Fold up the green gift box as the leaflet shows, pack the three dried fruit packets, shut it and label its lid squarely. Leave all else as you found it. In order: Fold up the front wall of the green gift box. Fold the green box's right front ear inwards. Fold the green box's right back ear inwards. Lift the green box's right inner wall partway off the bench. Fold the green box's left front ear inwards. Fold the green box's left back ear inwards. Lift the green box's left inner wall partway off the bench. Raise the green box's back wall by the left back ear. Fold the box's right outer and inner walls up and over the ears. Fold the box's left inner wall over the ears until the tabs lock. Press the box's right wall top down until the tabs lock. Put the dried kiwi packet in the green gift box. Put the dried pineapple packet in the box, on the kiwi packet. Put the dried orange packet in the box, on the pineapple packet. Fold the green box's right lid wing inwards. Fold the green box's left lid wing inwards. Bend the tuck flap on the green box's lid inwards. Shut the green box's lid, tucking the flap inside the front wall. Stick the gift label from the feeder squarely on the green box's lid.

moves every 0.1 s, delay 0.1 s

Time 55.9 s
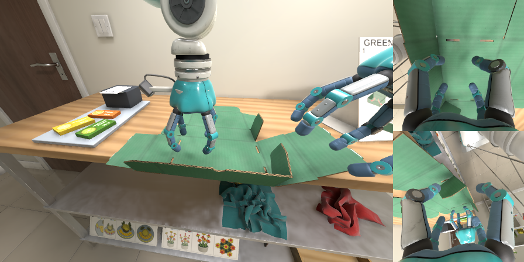C532 R542527293463592508411467468088t500449623i551500623m500551623r449500623e626477256 L499537308500600500436500577065t500540624i540500623m500461624r460500624e437445309 E512532

R458507531501476471500 L482484473500463500500t500490498i485500497m500514497r516500497e488477493
R465512526499480476500 L477493467500454499500t500497500i497500500m500502500r502500500e490479492
R474520518498485483500 L475497464500450500500t500492499i490500498m500511498r509500498e492480492
R486532509499492491500 L476497462499449500500t500503501i504500501m500496501r494500501e494482492
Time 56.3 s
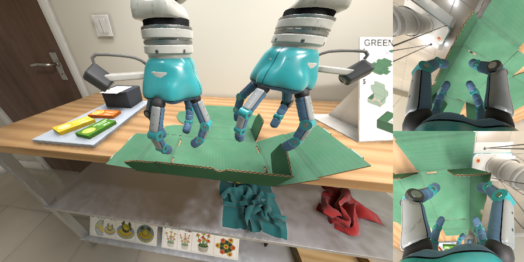C532 R528533305497600500419498442089t500449623i551500623m500552623r449500623e597473278 L489533295500600501403500523052t500534623i533500623m500467623r468500623e433435306 E512532

R495542503500497497500 L476497464499449500500t500503500e494485493
R499542500 L476498465499451500500r494500501e496488494
R499535499 L477498466500452500500e497490495
R500526499 L484498476500466500500e499495497
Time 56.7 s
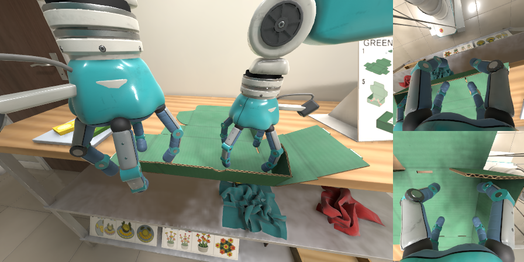C532 R527551306500600500420500440089t500449623i551500623m500552623r449500623e592483279 L479532280500600501413500451059t500537623i536500623m500464623r464500623e430429303 E512532

R500518498 L493499490499485500500
R500509499 L499499498
hold
hold
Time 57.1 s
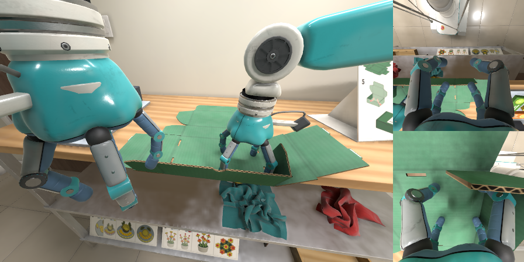C532 R526555306500600500420500440090t500449623i552500622m500552623r449500623e592485279 L477532278500600500420500440059t500537623i536500623m500464623r463500623e430429303 E512532

R501506499 L501519500
R502507500i500500501 L501537501
Rr499500500 L501533503
Rr498500500 L501520507
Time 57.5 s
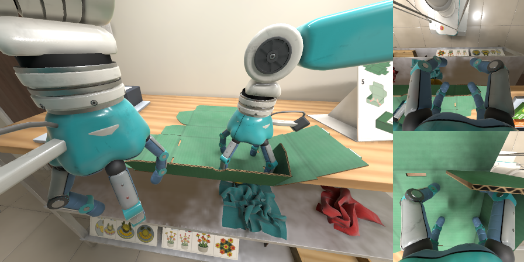C532 R526555307499600500420500440090t500449623i553500622m500552623r449500623e592485279 L477543278500600500420500440059t500537623i536500623m500464623r463500623e435439307 E512532

Ri499500502 L502509516
L503502524501502500500
L502496526501513500500
Rr497500501 L500494524500525500500m500499500e494489496
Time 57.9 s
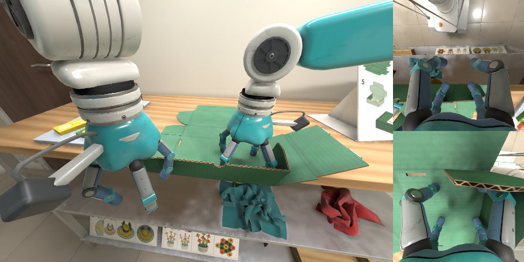C532 R527555307500600500420500440090t500449623i552500623m500552623r449500623e591485279 L478546287500600501415500447059t500537623i536500623m500464623r463500623e433440308 E512532

Ri498500502 L498495522500538500500
L498496520500548500500
L500497519500552501500
L503498519501553501500
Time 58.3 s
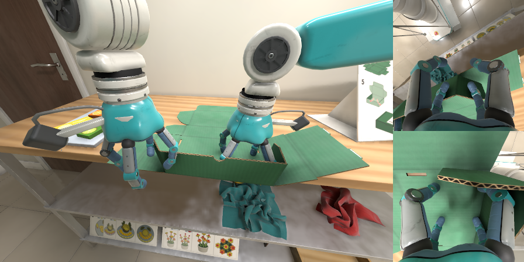C532 R527555307500600500420500440090t500449623i552500623m500552623r449500623e591485279 L478544295500600500401500510059t500537623i536500623m500463623r464500623e430437307 E512532

Rr496500500 L507499517500554500500e500502501
L509499515500554500500e504503501
L511499512500553500500r498500500
L513499510500553501500
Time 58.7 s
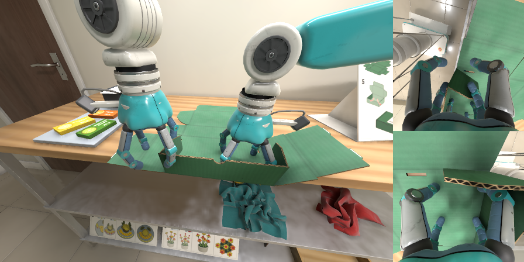C532 R527555307500600500420500440090t500449623i552500623m500552623r449500623e591485279 L481544302500600500438500579060t500537623i536500623m500463623r464500623e430439308 E512532

L514499508501553500500
L514499505500553500500e507506502
Rr496500500 L514499501500553500500e509506502
Ri498500501r495500501 L514499499501550500500e508506502
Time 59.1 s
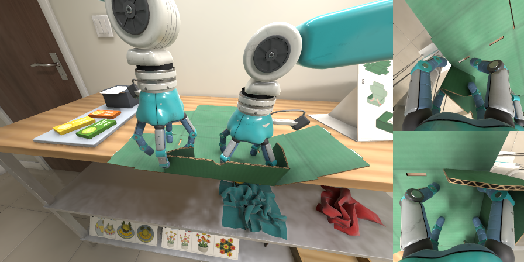C532 R527555307500600500420500440090t500449623i552500623m500552623r449500623e591485279 L487544304500600500513500599061t500537623i536500623m500462624r463500623e433442309 E512532

L508499499501531500500m500502499e505504501
L502499500500511500500m500503499e502501500
hold
L500499501m500504499
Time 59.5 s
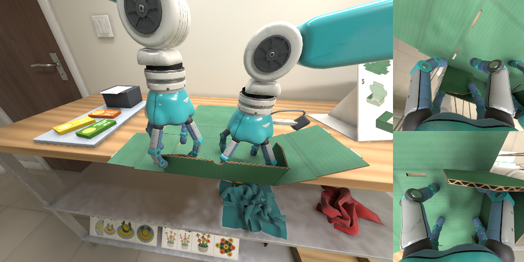C532 R527555307500600500420500440090t500449623i552500623m500552623r449500624e591485279 L489544304500600500540500592062t500537623i536500623m500461623r463500623e434443309 E512532

Rr495500500 L499496501500497500500
L494481502500484500500
L489467504500470499500m500504499r500500499
L488471509499468495500
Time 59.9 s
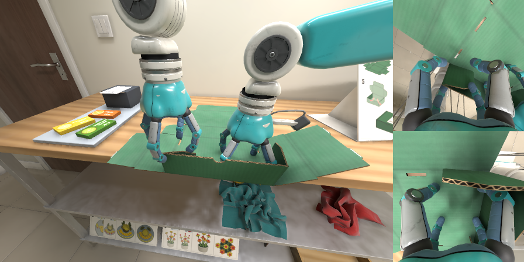C532 R527555307500600500420500440090t500449623i552500623m500552623r449500624e591485279 L487537305501600501517499598060t500537623i536500623m500463623r463500623e429438307 E512532

L488484514497471491500m500502500e467492494
L487494523494469484500m500499501r500500501e456504495
Rr495500499 L485498531492465479500e446514494
L482500534489464477500e444524492
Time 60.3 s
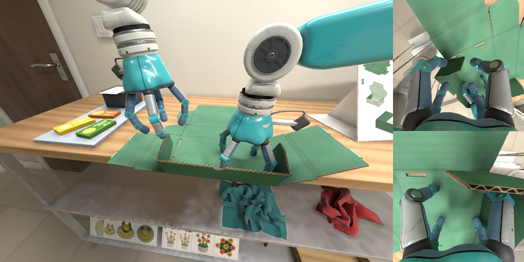C532 R527555307500600500420500440090t500449623i551500623m500552623r448500623e591485279 L482533314523597498470509595059t500537623i536500623m500464623r463500623e411439305 E512532

R501507499501500500500 L483500534487465476500m500499500e447528489
R501507499504500500500i499500501r495500500 L484500534484467477500e453533488
R501506498508500500500 L484500534480468477500e459539488
R501506498511500499500 L483501535477469477500
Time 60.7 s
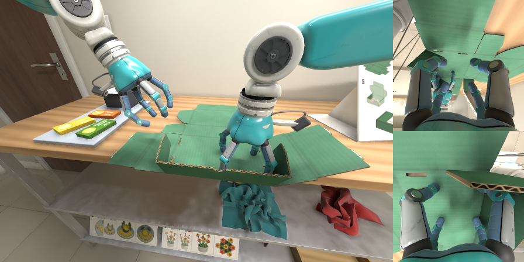C532 R527555307501600504420503440090t500449623i552500623m500552623r448500623e592485279 L476532327553585496439541568060t500537623i536500623m500463623r463500624e394449301 E512532

R501506498511500499500 L484503534476472478500
R501506498511500499500e504504498 L488508531477478480500e484552492
R502506498509500499500r496500501e503503499 L493516528480484484500e495557496
R502506499506500500500 L500531523488490490500e506557500
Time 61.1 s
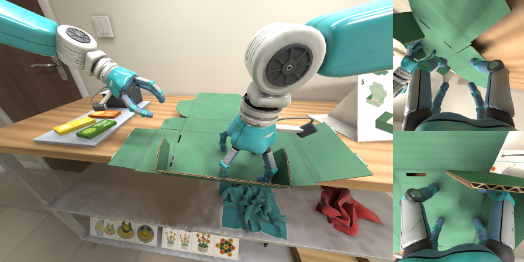C532 R527554306503598520420515442090t500449623i551500623m500552623r447500623e593484278 L471535343580560495442579518060t500537623i536500623m500463623r463500624e382475297 E512532

Ri500500501 L507540517495496496500e515550503
L515528508e516533504
L521509501e512515504
Rr497500500 L524499498e510504505
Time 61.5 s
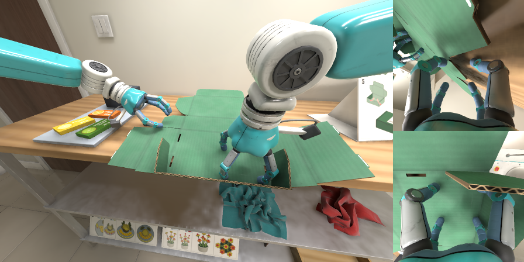C532 R527554306503597522420516442090t500449623i551500623m500552623r447500623e593484278 L477547347582557495444582512060t500537623i536500623m500463623r463500624e388490298 E512532

R501507501500500501500i501500501 L523498497e510500506
R501507502496500501500r498500500 L516495498
R501507503493500501500 L508491499
R501507503491500502500 L508485499
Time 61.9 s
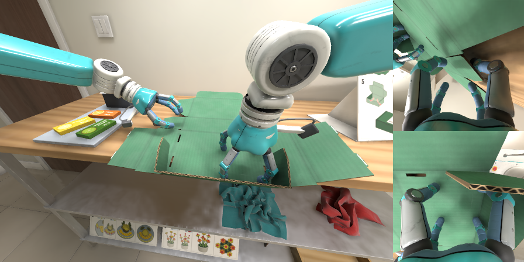C532 R526554306503599517420512441090t500449623i551500623m500552623r448500623e593484279 L484545346582557495444582513060t500537623i536500623m500463623r463500624e391489300 E512532

R502507502490500502500 L513480498
R502508502490500502500 L521481498
R502508502491500501500 L526485497
R502507500494500501500 L528492496t500497500e515492509
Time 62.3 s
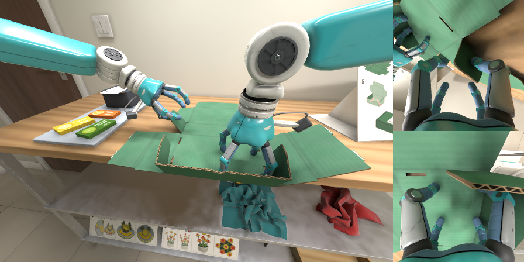C532 R527555307500600502420501440090t500449623i552500623m500552623r448500623e592485279 L492537345582557495444582513062t500539623i536500623m500463623r463500624e395485303 E512532

L529499496
R502507499 L528506496t500497500
L524512496
Rr498500501 L518515498t500498500
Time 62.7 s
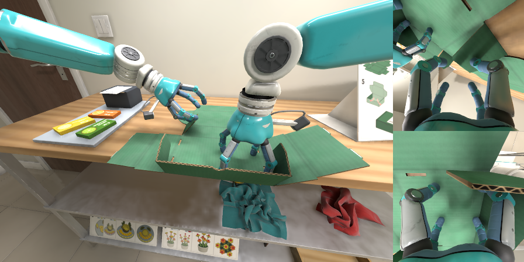C532 R527555307500600500420500440090t500449623i552500623m500552623r448500623e591485279 L503540343582557495444582513059t500536623i536500623m500463623r463500624e403486307 E512532

L513516499
L508513499
Ri500500502 L504509499
Lt500501500
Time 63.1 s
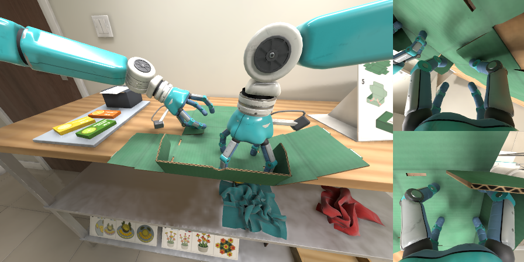C532 R527555307500600500420500440090t500449623i552500623m500552623r448500623e592485279 L507545343582557495444582512057t500534623i536500623m500463623r463500624e407490307 E512532

L498498500t500502500
L487483502t500504500
L475466504e476477496
L469461503e472472494
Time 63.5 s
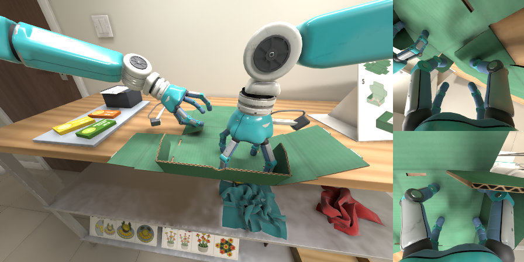C532 R527555307500600500420500440090t500449623i552500624m500552623r448500623e591485279 L502539343582557495444582513060t500537623i536500623m500463623r463500624e401486306 E512532

Ri500500501 L470465499e472476491
L469478489e469482486
L466489478
L463497470
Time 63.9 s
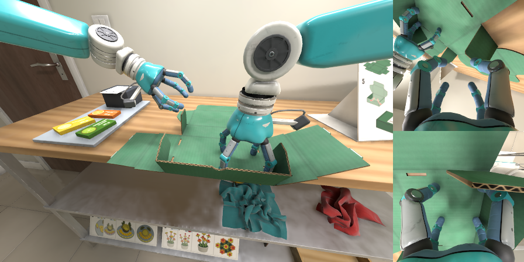C532 R527554307500600500420500440090t500449623i552500624m500552623r448500623e591485279 L487528339582557496443582513060t500537623i536500623m500463623r463500624e387477300 E512532

L462499467500500499500t500499500
L461500466
L460500465e466487466
L460500465
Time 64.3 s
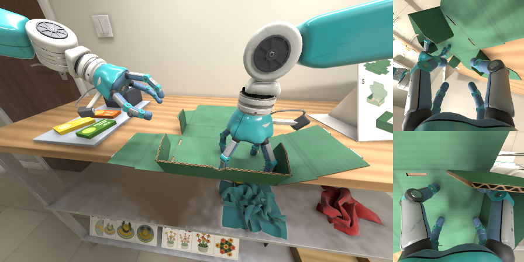C532 R527554307500600500420500440090t500449623i552500623m500552623r448500623e592484279 L470528324582557496444582513060t500537623i536500623m500463623r463500624e371472286 E512532

Ri500500501r497500500 L461501466
Ri500500501 L464504466
Ri501500500 L468510467
Ri501500500r498500500 L478521469
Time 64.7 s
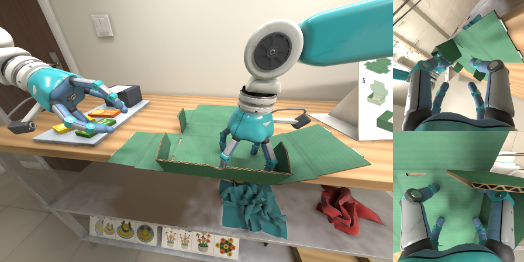C532 R527554307500600500420500440090t500449623i552500623m500552623r448500623e592484279 L454530309582557496444582513060t500536623i536500623m500463623r463500624e360467270 E512532

Ri501500500 L488532472
Rr498500500 L496537479
Ri500500501 L503536486
L507530495500500501500e505520510
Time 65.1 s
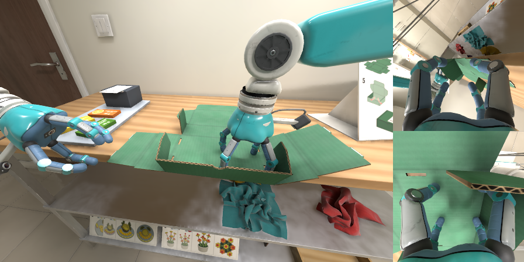C532 R527554307500600500420500440090t500449623i552500622m500552623r448500623e592484279 L451546299583556496445582513060t500536623i536500623m500463623r463500624e359473267 E512532

L509523502
L509513512
L508504518
L506497519
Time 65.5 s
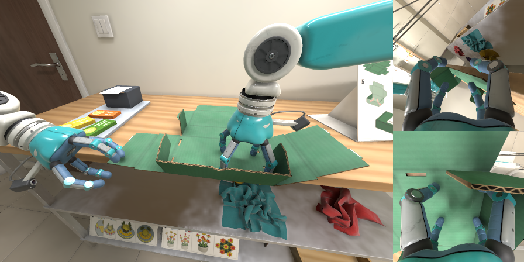C532 R527555307500600500420500440090t500449623i552500623m500552623r448500623e592485279 L455553303582557496444582513060t500536623i536500623m500463623r463500624e362480272 E512532

L505492516
L504482510
Ri500500502r499500501 L505471505
L509460502e500474502
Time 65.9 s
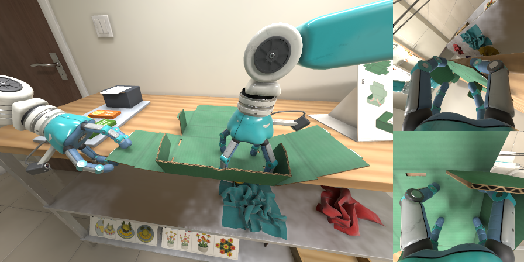C532 R527555307500600500420500440090t500449623i552500623m500552623r448500623e592485279 L457546308582557496444582513060t500536623i536500623m500463623r463500624e363477274 E512532

Re501503499 L515453500e501471503
L524454498e504475506
L531458496t500499500e509481512
L535465496e514486518
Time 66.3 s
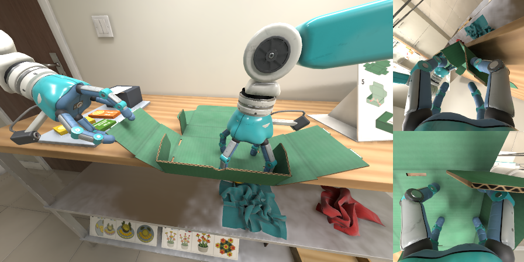C532 R527555307500600500420500440090t500449623i552500623m500552623r448500623e591484279 L466527307582557496443581513061t500538623i536500623m500463623r463500624e365466277 E512532

L536473495499500499500e516487521
L530481496t500498500
L520488497
L501496497
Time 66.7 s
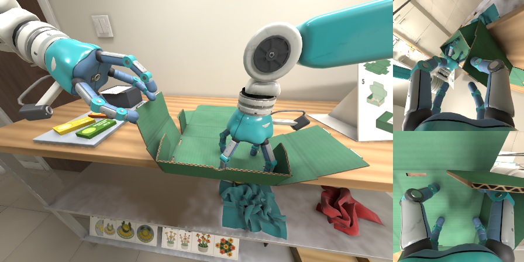C532 R527555307500600500420500440090t500449623i552500623m500552623r448500623e591484279 L479518305582557495444582512061t500538623i536500623m500463623r463500624e371461285 E512532

L484502496t500498500
L473506493501500501500t500498500
L470507489502501503500
L473507478505503510500
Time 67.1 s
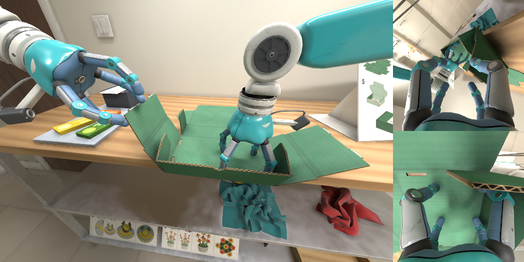C532 R527555307500600500420500440090t500449623i552500623m500552623r448500623e591484279 L469521302581559496442580514059t500536623i536500623m500463623r463500624e365461276 E512532

L478506469508505515500
L488503478506503511500t500501500
hold
Rr499500500
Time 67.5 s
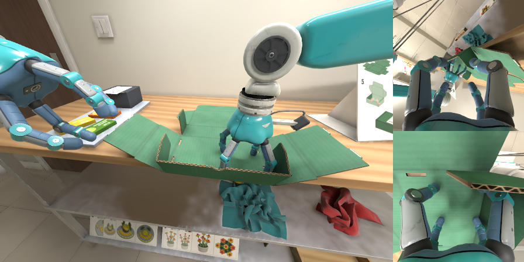C532 R527555307500600500420500440090t500449623i552500623m500552623r448500623e591484279 L462523293571570498432570522059t500536623i536500623m500463623r463500624e362455271 E512532

hold
hold
hold
L510500517506509512500t500494500i495500500m500508500r506500500
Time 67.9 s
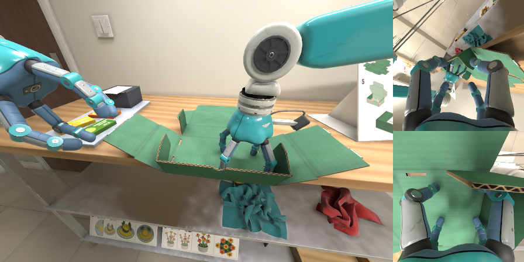C532 R527555307500600500420500440090t500449623i552500623m500552623r448500623e591484279 L462523293571570498432570522060t500537623i536500623m500463623r463500624e363455271 E512532

L520500535513517524500m500510500e536497554
Ri500500501 L525500544515521528500t500494500i495500500m500505500r506500500e550492561
Ri500500501 L524500543513522528500t500494500i495500500m500505500r506500500
Ri500500501 L523501541511523528500t500499500i499500500m500501500r502500500
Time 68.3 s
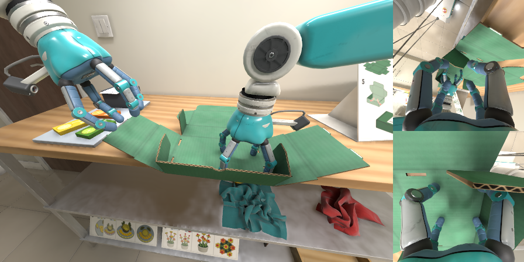C532 R527555307500600500420500440090t500449623i552500623m500552623r448500623e591484279 L471524310539592498424533555045t500529623i531500623m500471623r470500624e382454295 E512532

Ri500500501 L524501541508523527500t500494498i491500497m500509497r509500497
Ri499500500 L524504542504520524500t500499500i497500500m500501500r502500500
Ri499500500r500500501 L522507542501516518500t500496499i495500499m500504499r505500499
R501507499i500500501 L521511542499509511500t500501500i501500501m500498501r499500501e550511516
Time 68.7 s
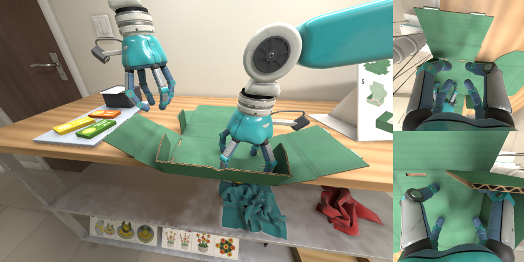C532 R526555307500600500420500440090t500449623i552500623m500552623r448500623e591484279 L480526328504600498438504578037t500526623i526500622m500475622r474500623e410454309 E512532

Ri500500501r500500501 L520515542497504505500e543515511
L518515539497501502500t500502501m500498501
L515515534497500501500
Ri499500501 L510519522r499500500
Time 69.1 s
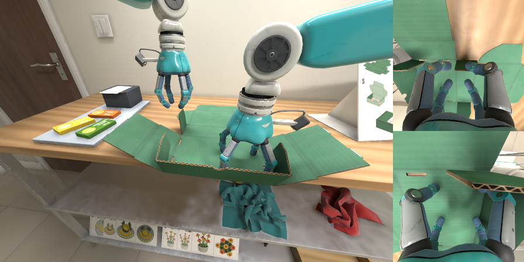C532 R526555307500600500420500440090t500449623i552500623m500552623r449500623e591484279 L488533344499600492441505580040t500527623i526500623m500474623r474500623e428462313 E512532

L506524511
L503527504500500500500
L502527501
L502517500
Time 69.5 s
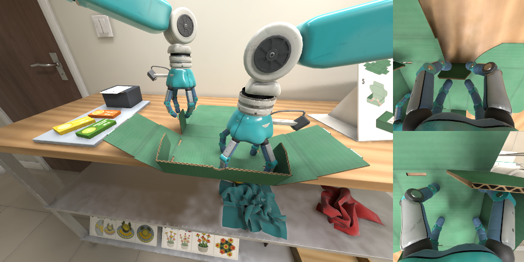C532 R526555307500600500420500440090t500449623i552500623m500552623r448500623e591484279 L490544347498600491441506580040t500527623i526500623m500474623r473500623e433470313 E512532

L501505500
Ri498500502
hold
Rr499500501 Lt500495500i496500500m500504500r504500500
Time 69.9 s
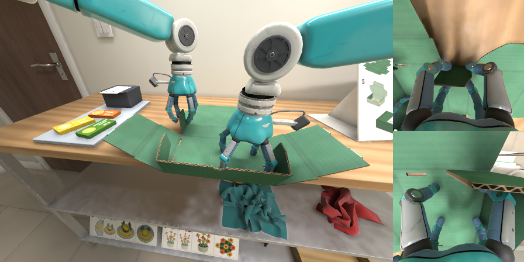C532 R527555307500600500420500440090t500449623i552500623m500552623r448500623e591484279 L491546347499600491441506580040t500527623i526500623m500474623r473500623e434471313 E512532

Lt500494500m500505500r505500500
Lt500494500i495500500m500505500r505500500
Lt500494500i495500500m500505500r505500500
Ri498500501 Lt500494500i495500500m500505500r505500500
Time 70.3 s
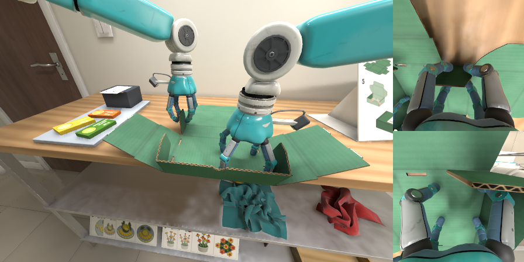C532 R527554307500600500420500440090t500449623i552500623m500552623r448500623e591484279 L491546347499600492441506580027t500520623i521500623m500479623r478500623e434471313 E512532

Lt500494500i495500500m500505500r505500500
Rr498500500 Lt500494500i495500500m500505500r505500500
Lt500494500i495500500m500505500r505500500
Lt500494500i495500500m500505500r505500500
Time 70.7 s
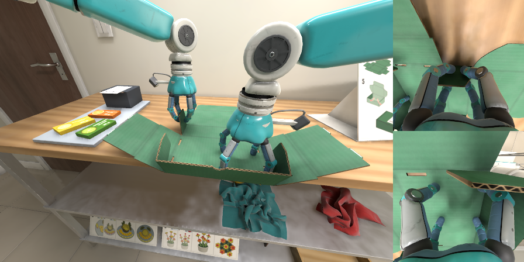C532 R527554307500600500420500440090t500449623i552500623m500552623r448500623e591484279 L491546347499600492441506580014t500512624i516500623m500484623r484500623e434471313 E512532

Ri498500501 Lt500494500i495500500m500505500r506500500
Lt500494500i495500500m500506500r506500500
Lt500497500i495500500m500506500r506500500
Lt500500499i494500500m500501499r501500499
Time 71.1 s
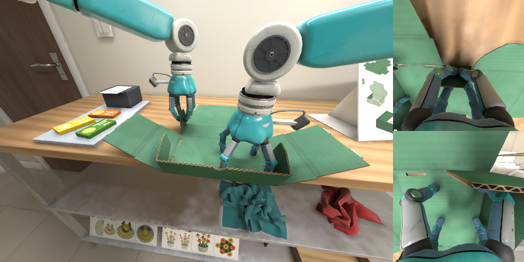C532 R527555307500600500420500440090t500449623i552500623m500552623r448500623e591484279 L491546347499600492441506580005t500508625i510500624m500489624r489500624e434471313 E512532

Li494500500
Lt500496498i498500499m500504498r504500498
Rr499500500 L500500500t500488494i488500492m500516492r516500492
Lt500480488i477500482m500527483r527500483
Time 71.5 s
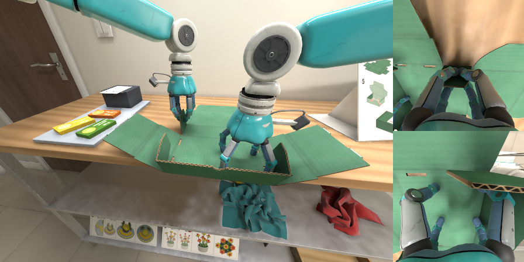C532 R527555307500600500420500440090t500449623i552500623m500552623r448500623e591484279 L491546347499600492441506580004t500507624i508500624m500490623r490500623e434471313 E512532

Lt500476483i470500475m500532475r532500475
Rr499500501 L500498499502500500500i471500476m500530476r531500476
L499496495511500499500e487483500
L499493490520500497500i472500477m500530477r530500477e479474499
